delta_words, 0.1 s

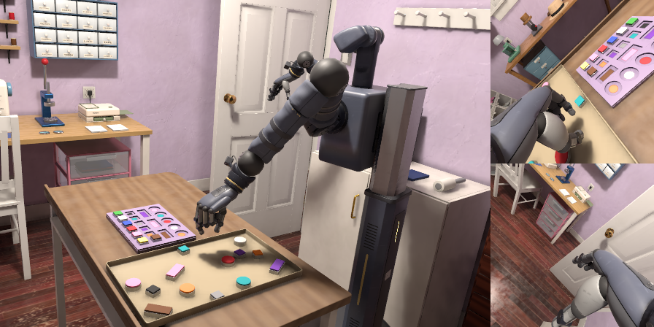R 185 303 1963, 0 100 0, -74 0 68, 96, tips 15 -12 123, 21 106 124, 4 106 125, -13 107 122, -28 104 102. L -57 545 1080, -1 100 0, 89 1 45, 17, tips 15 -24 124, 15 -69 125, 6 -44 73, -10 -40 66, -22 -39 58. Camera 616, 2 30 95, 100 -8 0

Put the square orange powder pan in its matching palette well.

R right 0 tipaway 0 L right 54 down 2 near 6 cw 3 tipright 1 open 1t500500500i500501500m500500500r500500500l500500501
